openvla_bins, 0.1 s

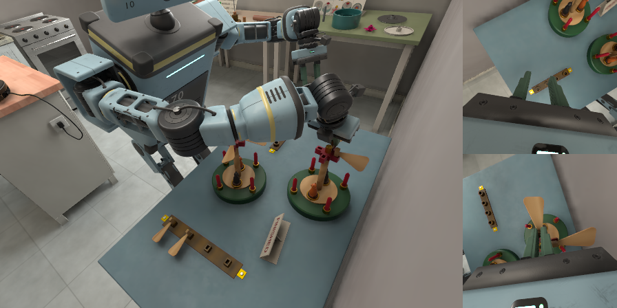R 286 -39 666, 40 38 83, 72 42 -54, 6. L 294 -262 880, 19 92 33, -97 23 -9, 36. Base. Camera 700, -10 -71 -70

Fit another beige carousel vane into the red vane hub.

128 128 129 128 128 128 65 128 128 128 128 128 128 83 128 128 128
